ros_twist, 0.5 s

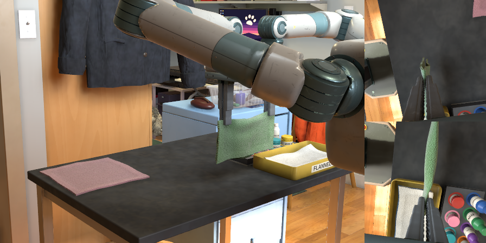R 475 -97 958, -1 0 -100, 100 0 -1, 5. L 474 97 956, -2 1 -100, 100 -1 -2, 5. Base. Camera -535 1108 1274, 75 -63 -22, -64 -77 1

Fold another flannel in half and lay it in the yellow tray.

right_twist: {linear: {x: -0.088, y: -0.156, z: 0.004}, angular: {x: 0.01, y: 0.06, z: 0.00}}
right_gripper: {position: 0.004}
left_twist: {linear: {x: -0.090, y: -0.155, z: 0.003}, angular: {x: 0.00, y: 0.05, z: -0.01}}
left_gripper: {position: 0.005}
cmd_vel: {linear: {x: 0.000, y: 0.000}, angular: {z: 0.000}}
